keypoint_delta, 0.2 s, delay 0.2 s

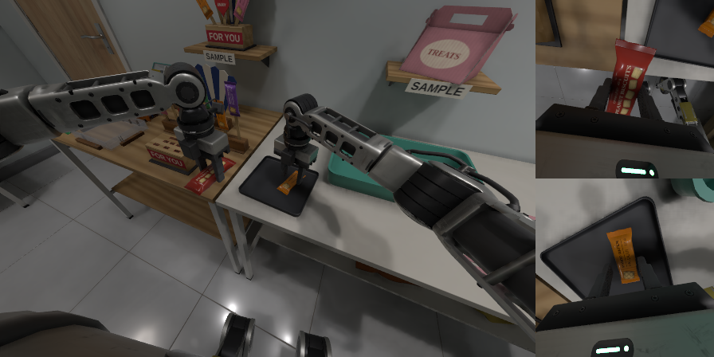R 74 398 398, 0 100 0, 77 0 -63, 45. L -142 324 335, 0 100 0, 86 0 -52, 45. Base. Head 11 46. Camera 431, 0 72 70, 100 0 0

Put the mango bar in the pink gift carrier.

R500514500500500502500500501 L500500500496500502504500498 B500500500
